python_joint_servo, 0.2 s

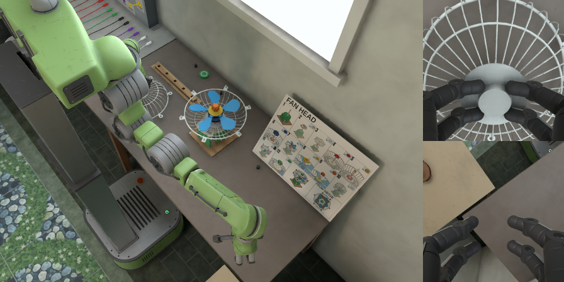R joints 85 -1 82 22 134 129 -7, 121 -669 208, 0 1 -100, 56 83 1, 36, tips 19 -26 147, 18 26 146, -18 26 147, -18 -26 147. L joints -8 -52 52 99 43 -123 -124, 290 164 78, 0 0 -100, 100 9 0, 21, tips 19 20 129, 18 -17 130, -18 -19 131, -18 21 131. Torso joints 822. Base. Camera -165 -854 1350, 35 40 -84, 75 -66 0
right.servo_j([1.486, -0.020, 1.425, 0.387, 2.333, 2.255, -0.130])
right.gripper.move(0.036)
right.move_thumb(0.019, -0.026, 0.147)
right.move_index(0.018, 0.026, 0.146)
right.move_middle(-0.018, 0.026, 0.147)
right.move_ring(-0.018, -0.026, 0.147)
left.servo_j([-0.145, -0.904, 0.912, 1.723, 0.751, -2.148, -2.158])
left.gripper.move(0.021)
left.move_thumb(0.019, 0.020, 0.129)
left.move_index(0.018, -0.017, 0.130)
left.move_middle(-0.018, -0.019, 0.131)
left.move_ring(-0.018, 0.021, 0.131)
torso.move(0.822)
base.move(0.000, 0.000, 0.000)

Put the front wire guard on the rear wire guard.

right.servo_j([1.485, -0.019, 1.424, 0.387, 2.333, 2.255, -0.129])
right.move_ring(-0.018, -0.025, 0.147)
left.servo_j([-0.149, -0.899, 1.097, 1.653, 0.878, -2.349, -1.986])
left.gripper.move(0.007)
left.move_thumb(0.018, 0.017, 0.127)
left.move_index(0.018, -0.006, 0.125)
left.move_middle(-0.018, -0.007, 0.124)
left.move_ring(-0.018, 0.006, 0.124)
